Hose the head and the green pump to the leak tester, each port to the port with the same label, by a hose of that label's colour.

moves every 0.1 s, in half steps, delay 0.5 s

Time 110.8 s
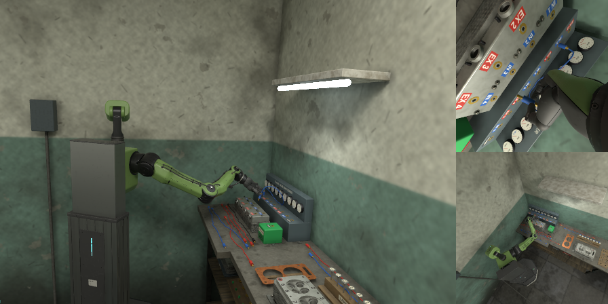C510 R554636686574534442545539580001t518535606i519556608m507545562r490543556e474622633

R480516618527470498500
R486526583519478499500
R492536544511488500500t503522487i506476477
R497528514504494500500
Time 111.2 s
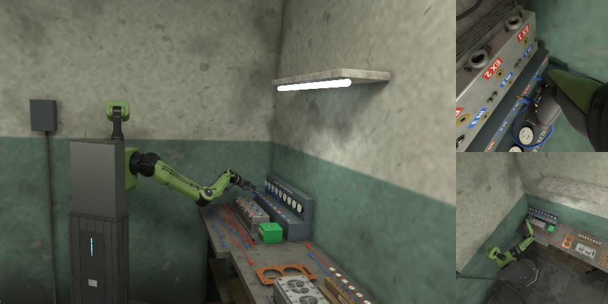C510 R548639712588539471522521595001t518535606i519556608m507545562r490543556e469628640

R498514505
hold
hold
hold
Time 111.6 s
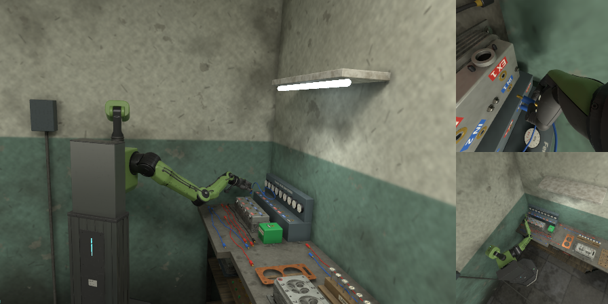C510 R546644730591540491506508599001t518535606i519556608m507545562r490543556e464631649

hold
hold
R500500500
hold
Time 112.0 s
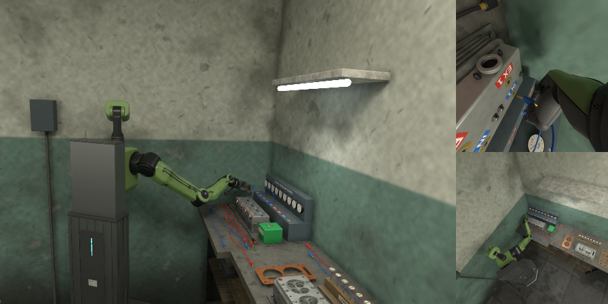C510 R545646731591541493505507600001t518535606i519556608m507545562r490543556e464632649

R503502503496496495500
R506506509492490490500
R506510510492492490500
R502510506496494495500
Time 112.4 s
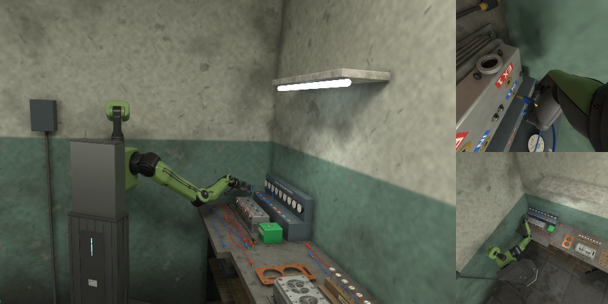C510 R546646731591541492505507600001t518535606i519556608m507545562r490543556e464632649

R501508502
R497508499
hold
R498504501
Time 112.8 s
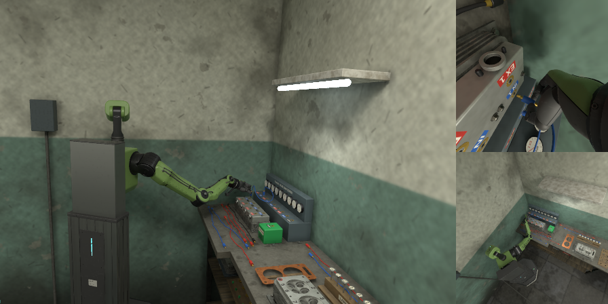C510 R547647732593536495501511599001t518535606i519556608m507545562r490543556e463632650

hold
hold
hold
hold
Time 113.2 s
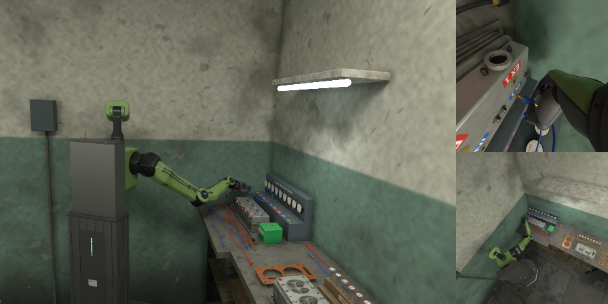C510 R547648732593535496500511599001t518535606i519556608m507545562r490543556e463632650

hold
hold
hold
R497504497
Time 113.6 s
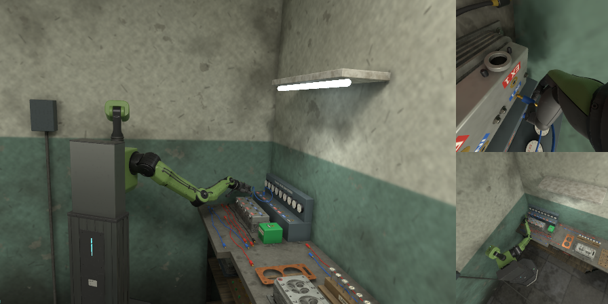C510 R546648732593535496500511599001t518535606i519556608m507545562r490543556e463632650

R494506496
R491506495
R493506494501500502500
R495506493506502504500
R496504495512506508500
R496502495516508513500
R496504495516508513500
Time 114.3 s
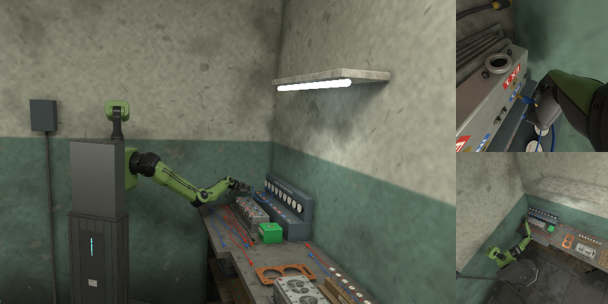C510 R545648732593535496500511599001t518535606i519556608m507545562r490543556e463633649

hold
R496504500503502503500
hold
hold
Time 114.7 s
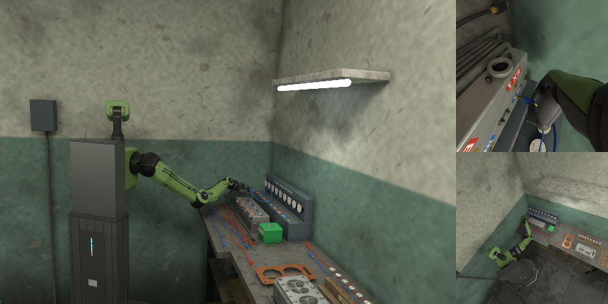C510 R545649731591540496503504600001t518535606i519556608m507545562r490543556e463633647

R496504500
hold
hold
R496508501500508511500t504524487i507475476
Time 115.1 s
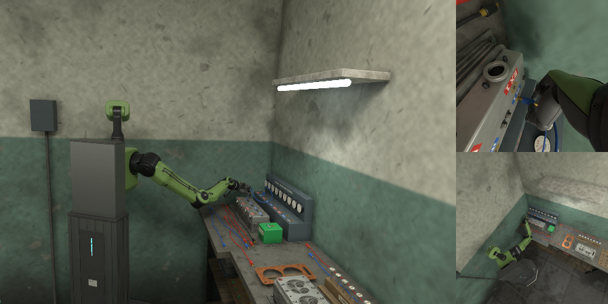C510 R544649730590543496505499600001t517534606i519556608m507545562r490543556e464633646

R496512501501516519500t504525486i507475475
R494518500504512516500t504525485
R496522500507504508500
R497526497510500503500i507474474
R500528494510498503500
R499528496510496503500
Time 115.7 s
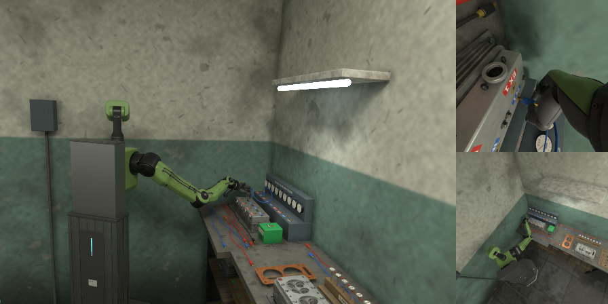C510 R544649730587548492510498600001t517534607i519556608m507545562r490543556e463632649

R500532496510496503500
R502536495508496503500t507526481i506475480
R504538494508496503500
R502536495510496503500
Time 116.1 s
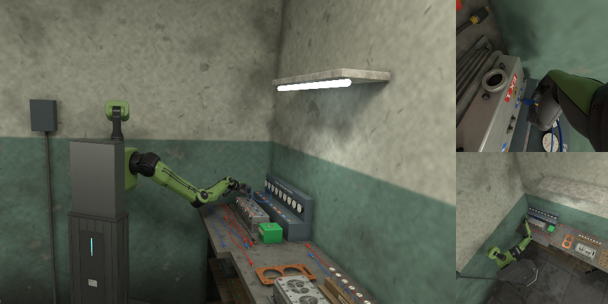C510 R544651730586551495511491599001t515535606i518557608m507545562r490543556e463633647

R500534494510496504500
R500534496506498504500
R503534497t510525482i507472478
R508536499488504503500
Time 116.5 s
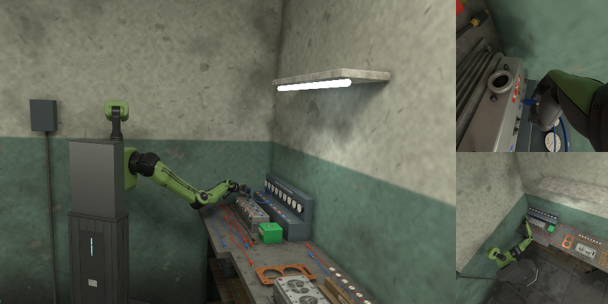C510 R543652730586551502508483598000t512536605i518558608m507545562r490543556e463634644

R511536500479506502500
hold
R506526498494502502500
R505524496499500503500
